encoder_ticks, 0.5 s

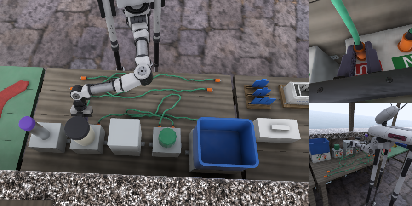R joints 3 88 99 95 -57 -78 -87, 685 -438 856, 47 -13 -87, 29 96 1, 18. Torso joints 649. Base. Camera 1189 -168 2139, -38 12 -92, 26 97 2
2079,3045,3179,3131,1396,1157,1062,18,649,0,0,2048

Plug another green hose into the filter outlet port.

2081,3042,3181,3110,1416,1171,1070,0,649,0,0,2048
